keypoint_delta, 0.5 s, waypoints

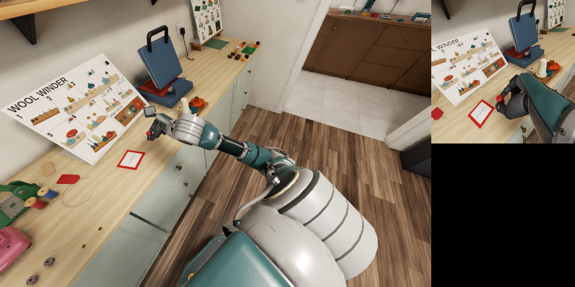R -235 420 357, -73 67 -9, -13 -1 99, 5, tips 16 34 125, 16 62 125, 6 45 63, -11 43 56, -22 41 51. Base. Camera 573, 0 80 60, 100 0 0

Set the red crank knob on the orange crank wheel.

R500500499500499506501499496t502516495i502487496m500500500r500500500l501499500 B521393467
